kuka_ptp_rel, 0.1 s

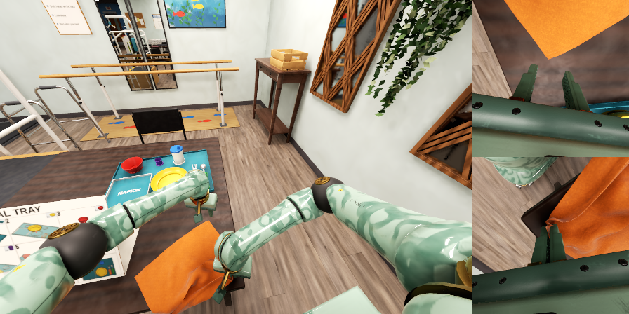R joints 61 23 -109 108 74 -87 -30, 284 -68 26, -1 0 -100, 47 88 -1, 2. L joints 67 1 -87 58 88 -88 60, 506 -15 79, 7 -3 -100, 43 90 0, 40. Torso joints 376. Base. Head -18 40. Camera 134 -27 677, 73 -24 -64, -31 -95 0

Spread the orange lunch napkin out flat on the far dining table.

R: GRIP(0.0)
L: PTP_REL {A1 -0.98, A2 -0.42, A3 -0.14, A4 -1.33, A5 -1.06, A6 1.34, A7 -1.57}
